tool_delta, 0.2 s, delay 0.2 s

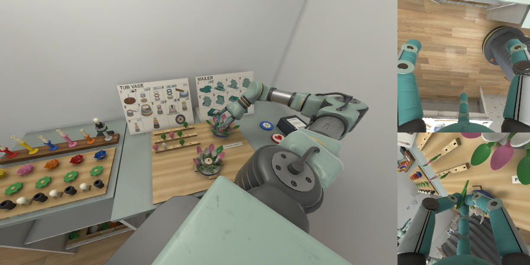R 104 457 513, -66 74 -14, 61 42 -67, 3, tips 0 -12 147, 6 5 145, -7 5 145. L -621 272 -6, 0 100 0, 63 0 78, 142, tips 0 82 147, 71 -41 147, -71 -41 147. Base. Head -51 45. Camera 612, 0 70 71, 100 0 0

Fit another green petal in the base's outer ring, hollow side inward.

R452636484513483452497t500514493i493490494m508489493 L500500500500500500500 B500500500
